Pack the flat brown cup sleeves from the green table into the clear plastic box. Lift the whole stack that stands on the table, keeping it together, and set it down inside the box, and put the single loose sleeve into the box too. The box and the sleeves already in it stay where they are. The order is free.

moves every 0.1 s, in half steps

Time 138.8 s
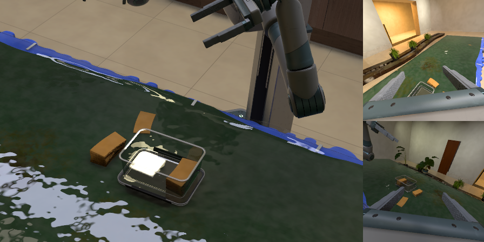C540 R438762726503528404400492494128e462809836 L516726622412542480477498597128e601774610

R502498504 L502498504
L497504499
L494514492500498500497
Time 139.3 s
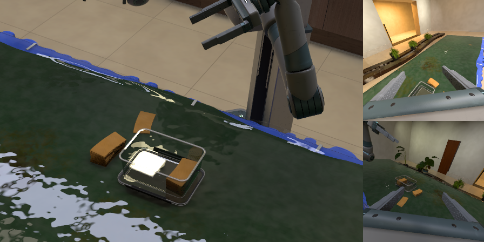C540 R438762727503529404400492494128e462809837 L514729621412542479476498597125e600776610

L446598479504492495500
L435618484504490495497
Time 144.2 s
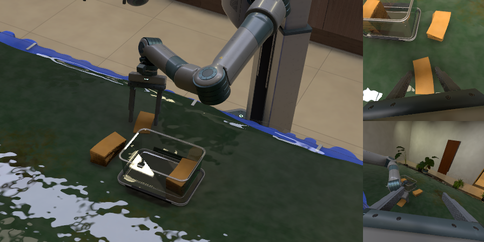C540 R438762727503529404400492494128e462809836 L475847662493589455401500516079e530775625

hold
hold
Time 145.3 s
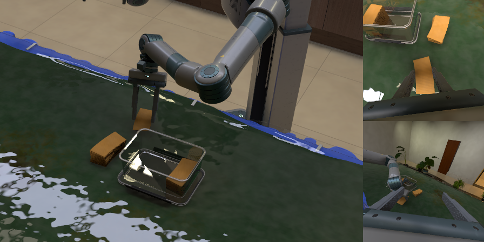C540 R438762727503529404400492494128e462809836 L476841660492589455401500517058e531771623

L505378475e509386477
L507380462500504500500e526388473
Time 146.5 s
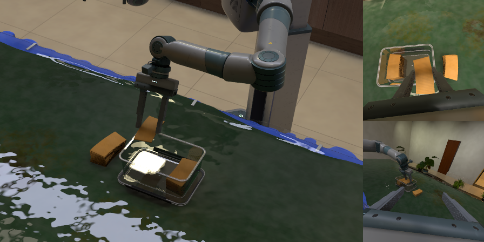C540 R438762726503529404400492494128e462809837 L481816614484590458407500537058e570748607

L510498429
L505498459498506501500
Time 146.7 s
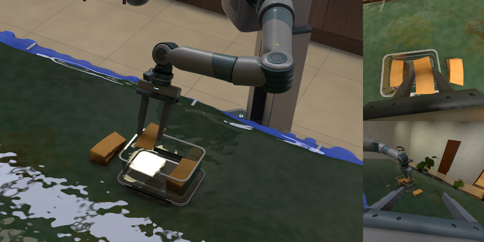C540 R438762726503529404400492494128e462809837 L482816606482589459408500540058e575748607

L504496478
hold
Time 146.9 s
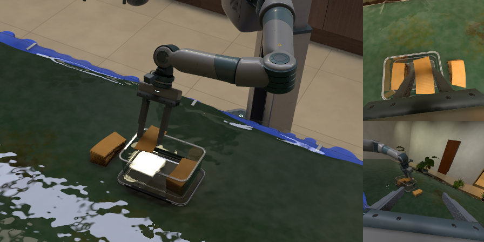C540 R438762726503529404400492494128e462809837 L483816604482589459409500541058e576748606

hold
hold
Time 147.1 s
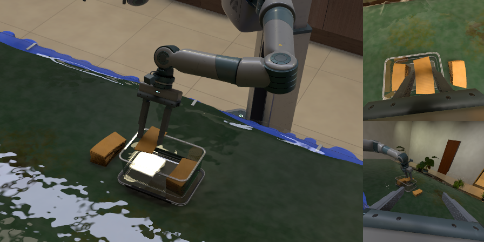C540 R438762726503529404400492494128e462809837 L483816603482589459409500541058e577748606

hold
L505510497
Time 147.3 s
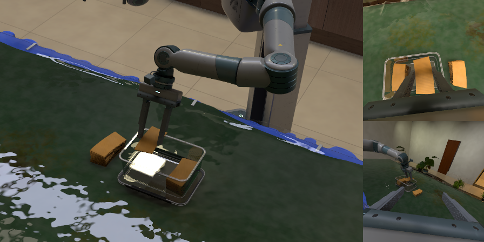C540 R438762726503529404400492494128e462809837 L483816603482589459409500541058e577748606

L507526492501502502500
L510554485
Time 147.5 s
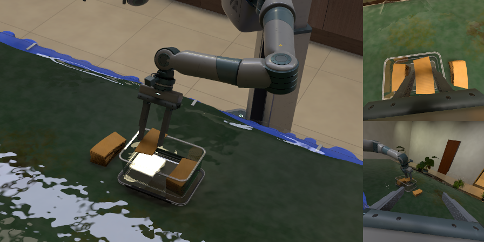C540 R438762727503529404400492494128e462809837 L483818602481589459409500542058e577749606

L511578483
L510598488498502501500
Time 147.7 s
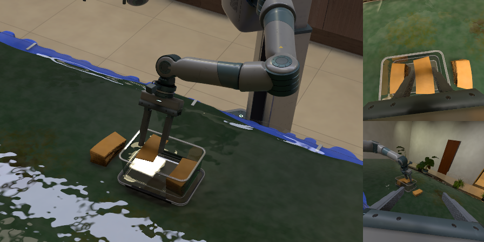C540 R438762726503529404400492494128e462809837 L484824601481589459409500542058e578751606

L506608495498502501500
L503602501
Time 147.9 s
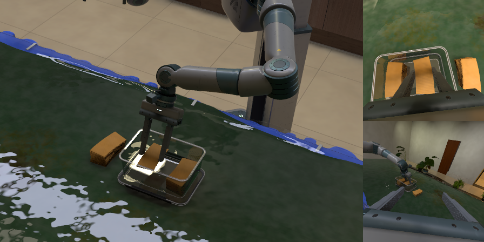C540 R438762726503529404400492494128e462809837 L484833600481589459409500542058e578753606

L503588501e481524503
L504564503
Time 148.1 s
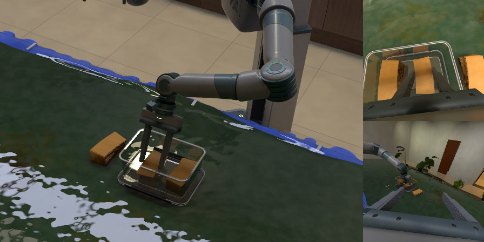C540 R438762726503529404400492494128e462809837 L484840600481589459410500543058e577756606

L504542503
L502524504
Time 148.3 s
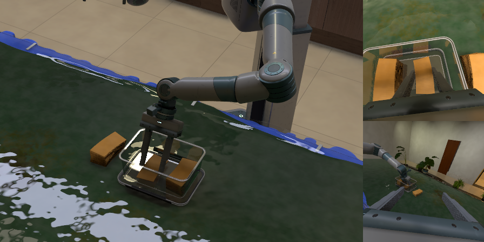C540 R438762726503529404400492494128e462809837 L485844600480589459410500543058e576756607

L499514503
L499508503
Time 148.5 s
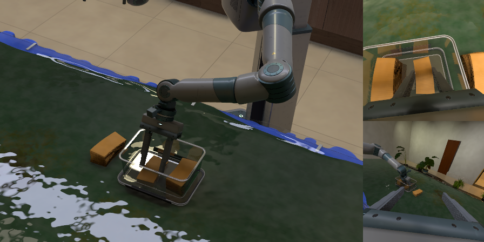C540 R438762726503529404400492494128e462809837 L485845600480589459410500543058e576757607

L501504502500500500513
hold
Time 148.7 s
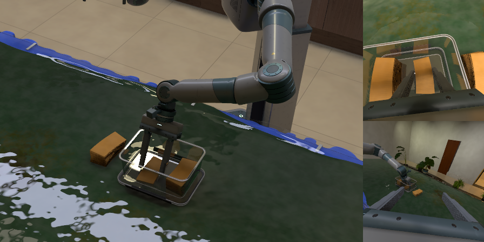C540 R438762726503529404400492494128e462809837 L484845600480589459410500543071e575757607

hold
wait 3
L501484502
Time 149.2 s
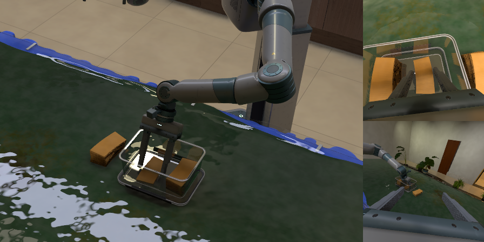C540 R438762727503529404400492494128e462809837 L485846600480589459410500543071e576757607

L501468502502500499500
L501438502505500497500
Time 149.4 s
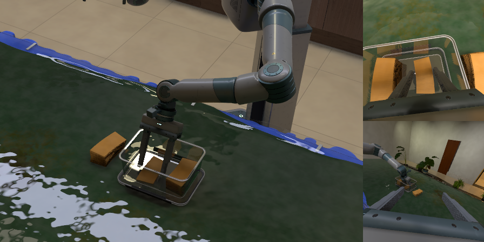C540 R438762726503529404400492494128e462809837 L485844600480589459410500543071e576757607

L501410502509500495500
L499382503511500494500
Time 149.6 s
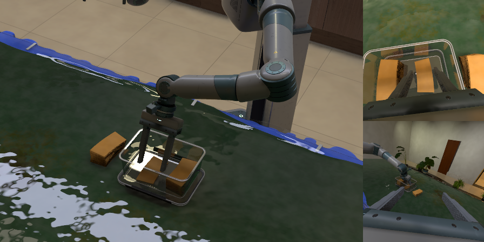C540 R438762726503529404400492494128e462809837 L485839600481590461410500543071e577755606

L493370508512502494504
Re499500498 L467386527519506490500e463460503
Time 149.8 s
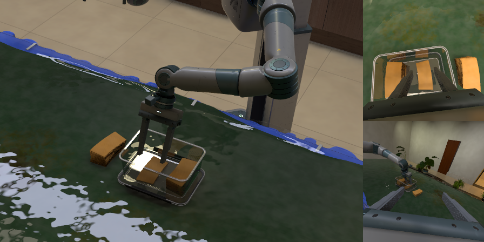C540 R438762726503529404400492494128e462809837 L484829600483591464410500543072e578752606

L435416548524512485506
L404450566529516482500
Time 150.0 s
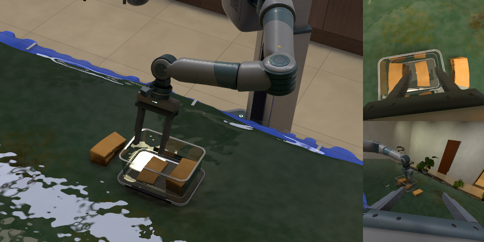C540 R439762727503529404400492494128e462809837 L481821603485594470411500545078e574749607

L388478579531518482505
L382494585531518482500
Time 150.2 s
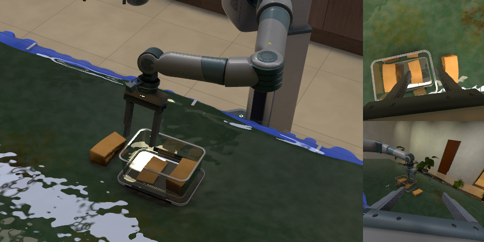C540 R438762727503529404400492494128e462809837 L472819608488597478413501549083e564748608

L381504587531520482503
L385518583529520482500
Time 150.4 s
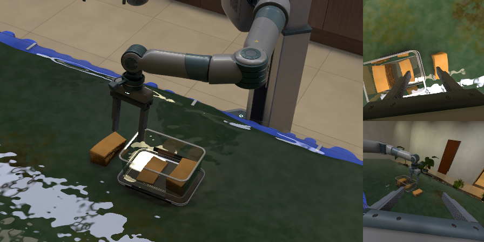C540 R438762726503529404400492494128e462809837 L463819614493599487415501553086e552748611

L396538577526518484500
L426568557519512490500
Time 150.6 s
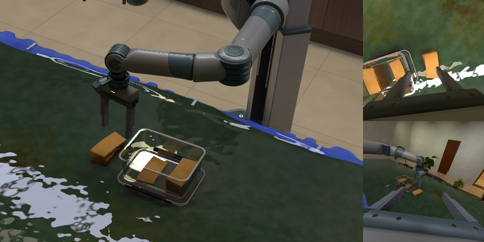C540 R438762726503529404400492494128e462809837 L454821620497600495419501558086e541749616

L458588536511508494500
L483580516
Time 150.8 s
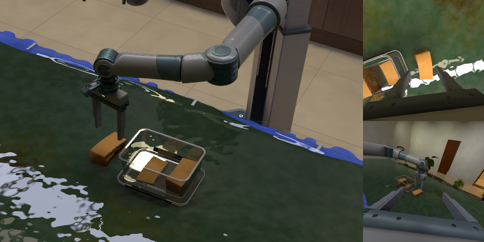C540 R438762727503529404400492494128e462809837 L449828624500600500420500560086e535752619

L496560505e485526510
L499534503
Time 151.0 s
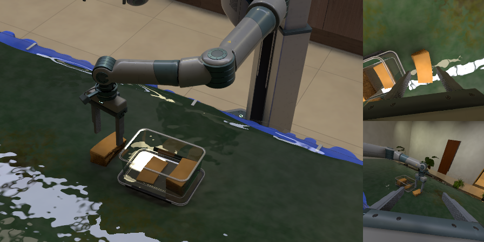C540 R438762726503529404400492494128e462809837 L449834625500600500421500561086e533755620

L499520503
hold
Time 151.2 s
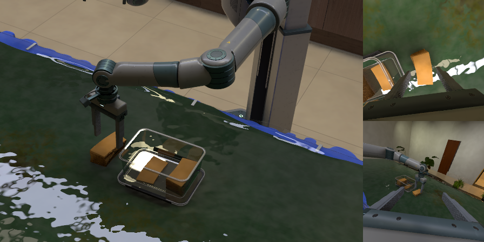C540 R438762727503529404400492494128e462809837 L448836625500600500421500561086e533756620

hold
hold
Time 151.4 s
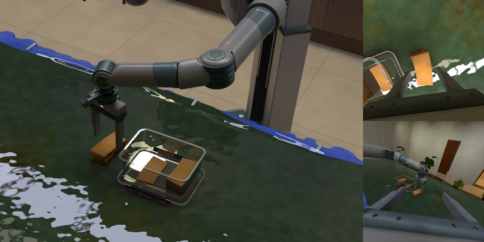C540 R438762727503529404400492494128e462809837 L448837625500600500421500561086e533756620

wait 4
L503496501
hold
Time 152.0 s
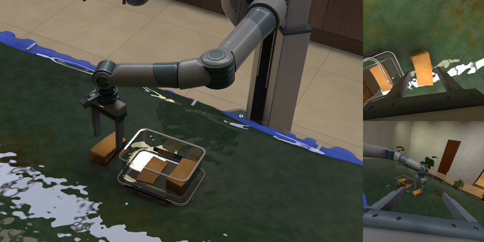C540 R438762727503529404400492494128e462809837 L448837625500600500421500561086e533756620

hold
hold
L502498499500496500500
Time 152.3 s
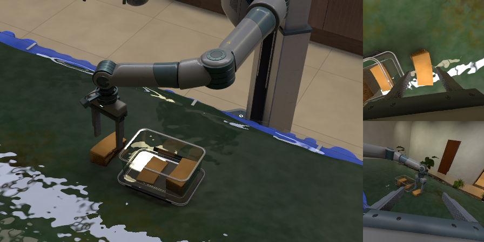C540 R438762726503529404400492494128e462809837 L448837624500600500421500561086e533756620

L502502495500494500500
L501520493500492500500
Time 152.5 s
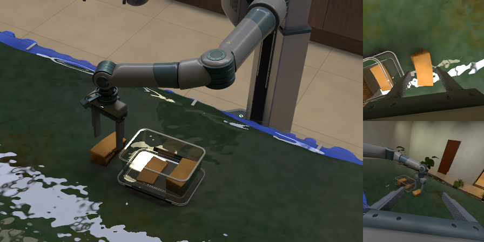C540 R438762727503529404400492494128e462809837 L448837624500600500420500559086e533756620

L501540493500492500497
L500554496
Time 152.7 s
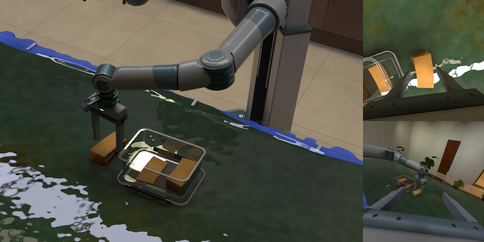C540 R438762727503529404400492494128e462809837 L448840623500600500418500558086e533757620

L502556499
L501546502500500500496
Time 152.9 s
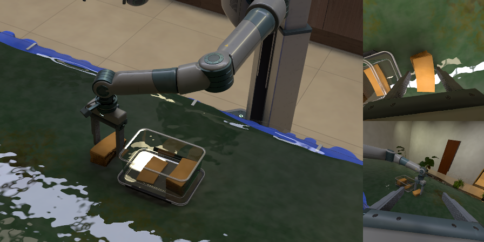C540 R438762726503529404400492494128e462809837 L448845623500600500418500557086e532759621

L501534502
L501520502
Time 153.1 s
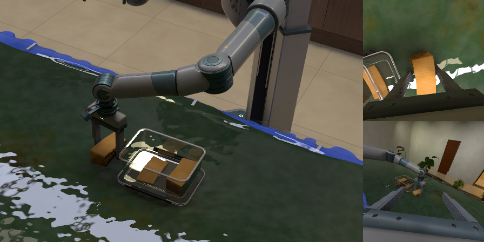C540 R438762726503529404400492494128e462809837 L448848623500600500418500557082e532761621

hold
hold
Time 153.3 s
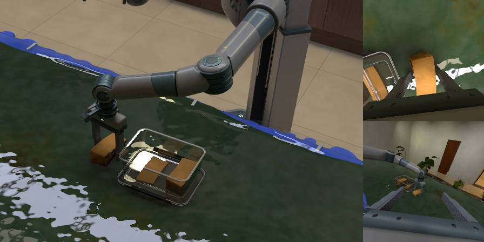C540 R438762727503529404400492494128e462809837 L448848623500600500418500557082e532762621

hold
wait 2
L502498504500500500477
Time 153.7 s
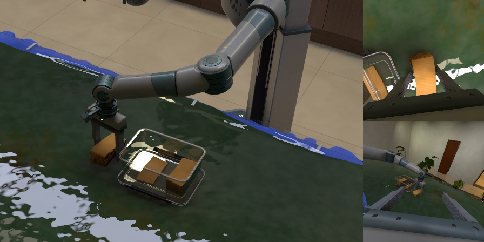C540 R438762727503529404400492494128e462809837 L448848623500600500418500557082e532762621

hold
hold
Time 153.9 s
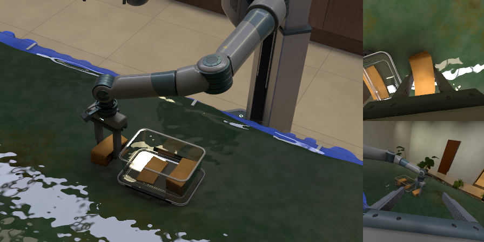C540 R438762727503529404400492494128e462809837 L448848623500600500418500557061e532762621

hold
hold
L501494502500504500500
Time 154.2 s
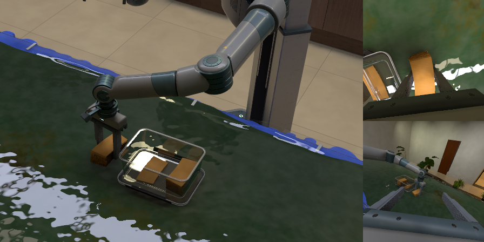C540 R438762727503529404400492494128e462809837 L448848623500600500418500557061e532762621

L501492502500512500500
L501492502500524500500
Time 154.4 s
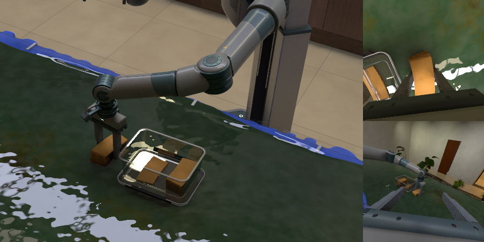C540 R438762726503529404400492494128e462809837 L448848623500600500419500559061e532762621

L501494502500526500500
L501496502500520500500
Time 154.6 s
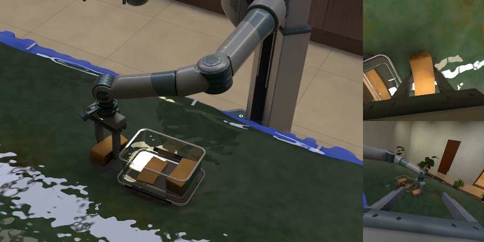C540 R438762727503529404400492494128e462809837 L448848623500600500424500565061e532762621

L501496502
hold
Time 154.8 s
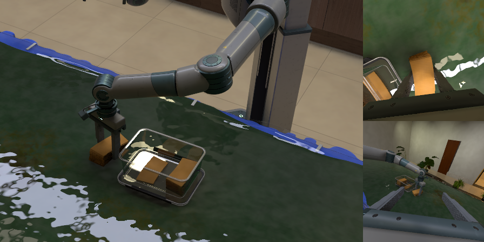C540 R438762727503529404400492494128e462809837 L448848623500600500426500568061e531762621

hold
hold
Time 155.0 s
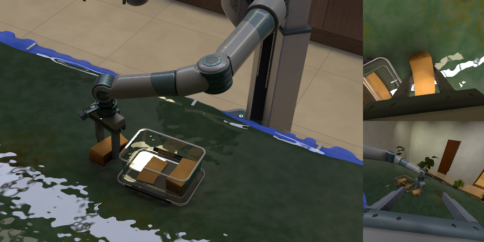C540 R438762727503529404400492494128e462809837 L448848623500600500427500568061e531762621

L501496502498500501490
L501496502498500501490
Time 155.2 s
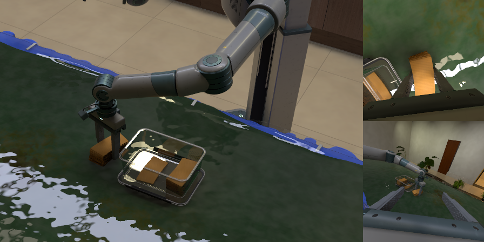C540 R438762727503529404400492494128e462809837 L448848623500600500427500568061e532762621

L501496502500500500490
hold
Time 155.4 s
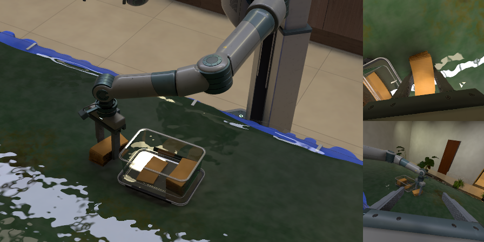C540 R438762727503529404400492494128e462809837 L448848623500600500427500568060e532762621

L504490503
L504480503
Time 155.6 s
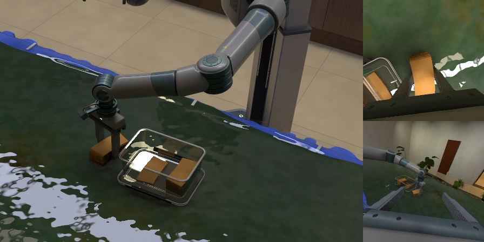C540 R438762726503529404400492494128e462809837 L448848623501600500427500568060e531762621

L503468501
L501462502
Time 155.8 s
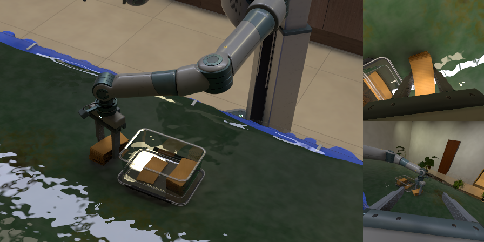C540 R438762726503529404400492494128e462809837 L448846623500600500427500568060e532761621

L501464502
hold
